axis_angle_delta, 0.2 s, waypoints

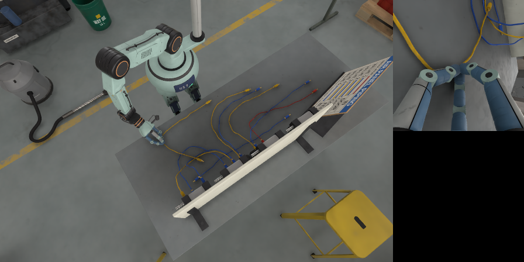R 330 -306 863, 77 29 -57, 57 -72 40, 0, tips 0 -4 146, 7 5 147, -5 5 147. Base. Camera 844 -285 2083, -35 13 -93, 54 84 -8

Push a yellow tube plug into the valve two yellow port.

position: -2.0 -2.4 -0.3; rotation: 0.03 0.28 0.96 2.9; thumb: 0.0 0.8 -0.4; index: -1.3 -0.8 -0.8; middle: 1.1 -0.9 -0.8
base: 0.0 0.0 0.0
